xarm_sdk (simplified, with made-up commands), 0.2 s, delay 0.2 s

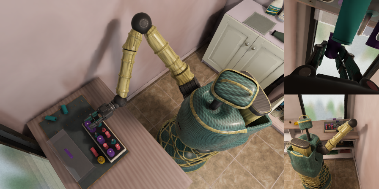R 755 -121 166, 89 45 0, -45 89 1, 37. Base. Camera 571 294 1212, -14 -45 -88, -97 25 3
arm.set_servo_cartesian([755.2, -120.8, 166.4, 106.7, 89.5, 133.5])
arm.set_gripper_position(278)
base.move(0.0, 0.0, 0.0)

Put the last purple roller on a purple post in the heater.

arm.set_servo_cartesian([752.3, -121.6, 160.0, 192.0, 89.9, 218.8])
arm.set_gripper_position(219)
base.move(0.1, 0.0, 0.0)
